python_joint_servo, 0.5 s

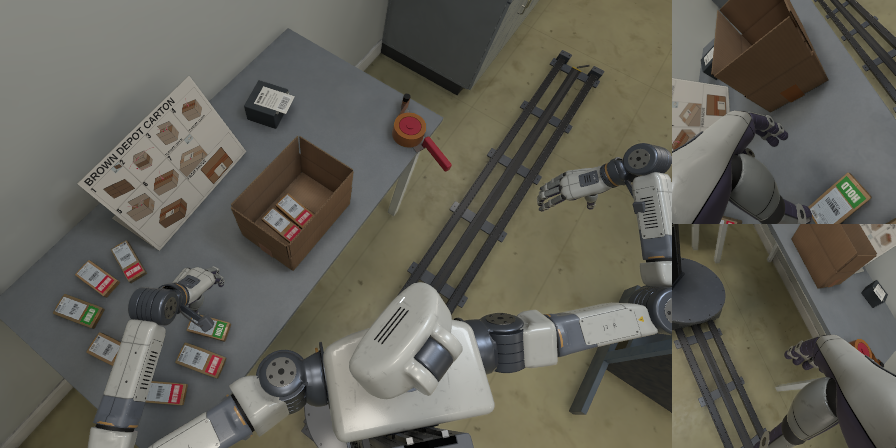R joints 33 95 -18 86 121 -100 -77, 379 -546 234, -4 -17 -98, 23 96 -17, 96, tips 15 -12 123, 21 106 124, 4 107 125, -12 107 122, -28 104 102. L joints 72 117 -67 134 110 -61 -19, 306 399 175, -10 8 -99, -82 56 13, 81, tips 15 1 124, 24 -95 125, 6 -95 126, -10 -40 66, -22 -39 59. Torso joints 610. Base. Camera 8 160 1227, 39 -10 -92, -17 -98 3
right.servo_j([0.573, 1.664, -0.322, 1.497, 2.107, -1.739, -1.336])
right.gripper.move(0.096)
right.move_thumb(0.015, -0.012, 0.123)
right.move_index(0.021, 0.106, 0.124)
right.move_middle(0.004, 0.107, 0.125)
right.move_ring(-0.012, 0.107, 0.122)
right.move_little(-0.028, 0.104, 0.102)
left.servo_j([1.257, 2.048, -1.162, 2.338, 1.911, -1.069, -0.328])
left.gripper.move(0.081)
left.move_thumb(0.015, 0.001, 0.124)
left.move_index(0.024, -0.095, 0.125)
left.move_middle(0.006, -0.095, 0.126)
left.move_ring(-0.010, -0.040, 0.066)
left.move_little(-0.022, -0.039, 0.059)
torso.move(0.610)
base.move(0.000, 0.000, 0.000)

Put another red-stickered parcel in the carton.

right.servo_j([0.571, 1.658, -0.315, 1.497, 2.101, -1.744, -1.331])
right.move_thumb(0.015, -0.013, 0.123)
right.move_index(0.021, 0.106, 0.125)
right.move_little(-0.029, 0.104, 0.103)
left.servo_j([1.371, 2.434, -1.672, 2.317, 1.974, -0.860, -0.855])
left.move_little(-0.021, -0.039, 0.059)
